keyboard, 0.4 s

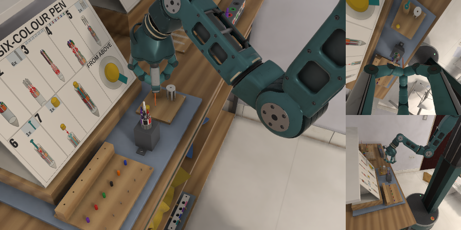R -41 552 619, 1 100 0, 91 -1 -40, 0, tips 0 -8 136, 7 4 137, -7 4 137. Base. Camera 760, 0 73 69, 100 0 0

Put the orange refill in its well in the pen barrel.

> a14 f4 s7 x1
